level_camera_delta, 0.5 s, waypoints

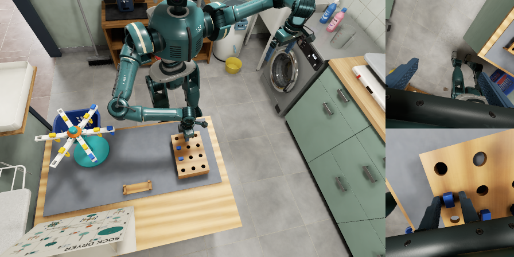R 38 987 503, -1 100 -1, 21 -1 -98, 34. L 426 608 735, 0 100 0, -87 0 -49, 110. Base. Camera 1070, 6 87 49, 100 -7 0

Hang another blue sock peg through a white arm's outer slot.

R500500500500500500466
